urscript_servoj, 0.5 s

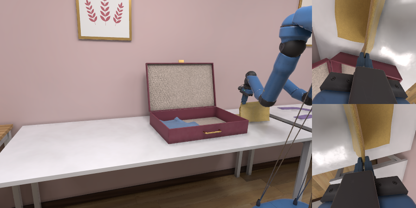R joints -2 18 102 0 -109 -88, 566 -199 174, 19 0 -98, 98 1 19, 9. L joints -21 22 96 -4 -108 -71, 563 53 175, 19 1 -98, -98 0 -19, 4. Torso joints 716. Base. Camera -765 1233 566, 92 -30 -25, -31 -95 2
servoj([-0.0367, 0.3225, 1.7716, -0.0075, -1.9049, -1.5439]) # right
rq_move(230) # right
servoj([-0.3579, 0.3888, 1.6697, -0.0763, -1.8797, -1.2381]) # left
rq_move(243) # left
set_torso([0.716])
set_base([0.000, 0.000, 0.0000])

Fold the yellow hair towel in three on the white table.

servoj([-0.0340, 0.3903, 1.7132, -0.0037, -1.8977, -1.5443]) # right
rq_move(241) # right
servoj([-0.3437, 0.4559, 1.6102, -0.0825, -1.8706, -1.2545]) # left
rq_move(255) # left
